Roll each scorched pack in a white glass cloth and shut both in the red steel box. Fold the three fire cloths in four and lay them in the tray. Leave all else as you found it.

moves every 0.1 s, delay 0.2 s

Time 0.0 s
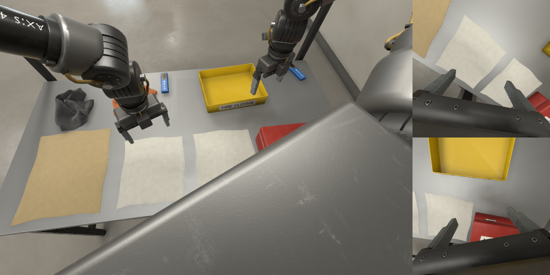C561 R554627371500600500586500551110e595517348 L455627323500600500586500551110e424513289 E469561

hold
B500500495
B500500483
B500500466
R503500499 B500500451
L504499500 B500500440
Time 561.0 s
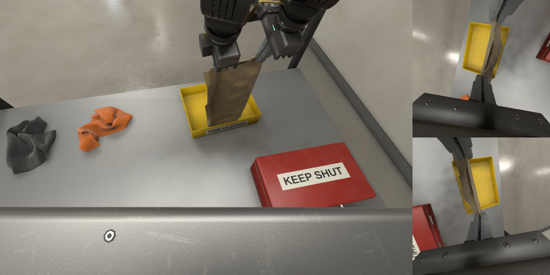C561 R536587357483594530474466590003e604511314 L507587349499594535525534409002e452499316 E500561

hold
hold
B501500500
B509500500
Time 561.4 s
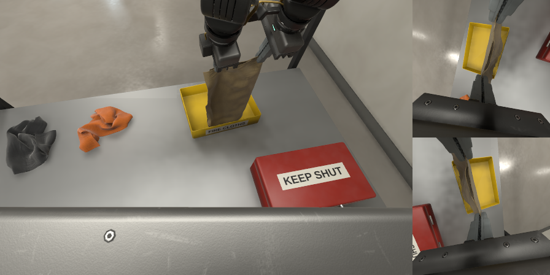C561 R536587357483594530474466590003e604511314 L507587349499594535525534409002e452499316 E500561

B520500500
B525500499
B519500498
hold
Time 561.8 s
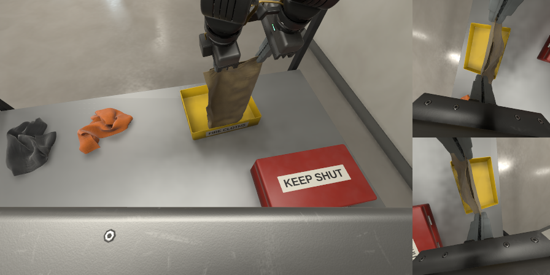C561 R536586358483593531474465590003e604511316 L507586349499593536525535410002e452499318 E500561

hold
hold
hold
hold
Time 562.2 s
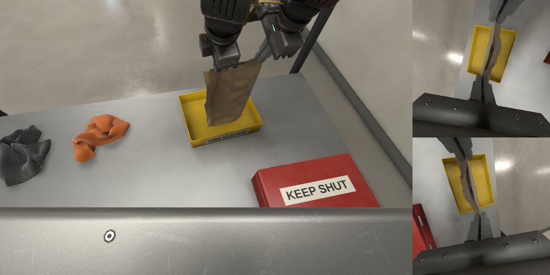C561 R536587356483594530474466591003e603511311 L507587348499594534525534409002e452499314 E500561

hold
L500503506
hold
hold
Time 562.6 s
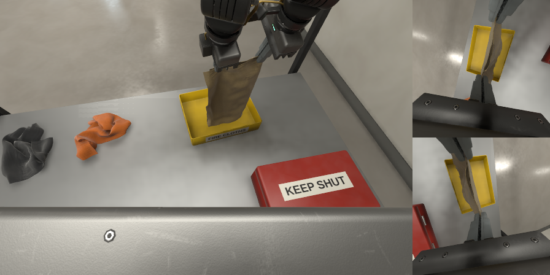C561 R536587357483594530474466591003e604511313 L507587349499594535525534409002e452499315 E500561

hold
hold
hold
R498500506 L498500506
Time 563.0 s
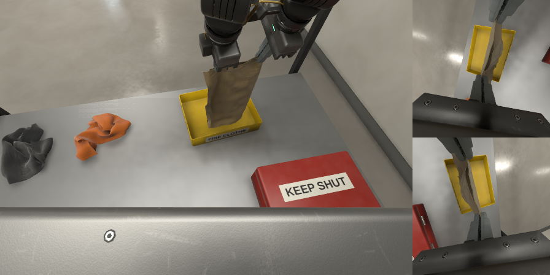C561 R536586357483594531474466590003e604511314 L507586349499594535525535410002e452499317 E500561

R495498509501500500500 L495498509501500500500
R491495515502500501500 L491495515502500500500
R488493521503500501500 L487494521503500501500
R486493526504500501500 L486494526504500501500
